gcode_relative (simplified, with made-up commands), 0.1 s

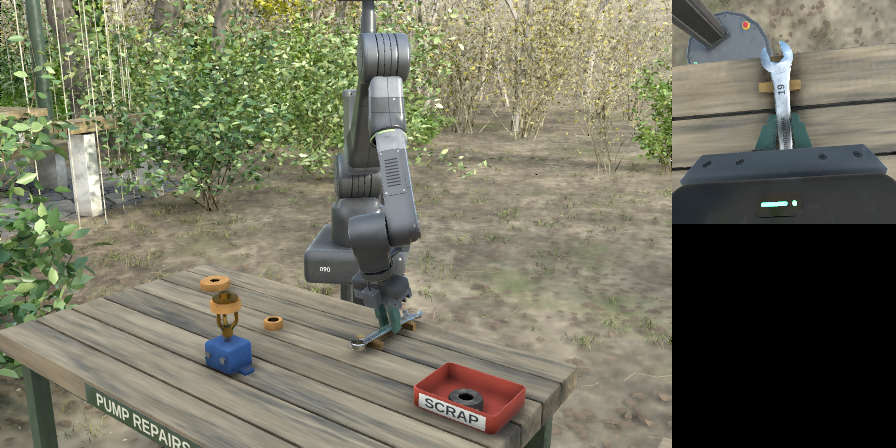R 475 123 26, -29 17 -94, 49 87 0, 20. Base. Camera 1723 226 570, -95 -16 -25, -17 99 -1

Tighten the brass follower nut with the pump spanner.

G91 G1 X-0.1 Y0.0 Z-0.5 A0.0 B0.0 C0.0 S41.8
